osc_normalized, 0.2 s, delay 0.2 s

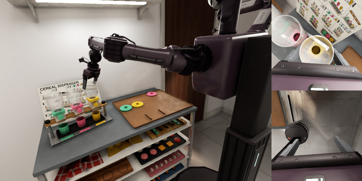R 361 -468 1210, 0 0 -100, 7 -100 0, 110. L 564 578 1084, 32 27 -91, 64 -77 -1, 93. Base. Camera -354 678 1355, 84 -40 -36, -45 -89 -8

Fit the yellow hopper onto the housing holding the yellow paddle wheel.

[0.000, 0.000, 0.000, 0.000, 0.000, 0.000, -1.00, 0.006, -0.001, -0.030, 0.000, 0.000, 0.000, -0.60, 0.000, 0.000, 0.000]
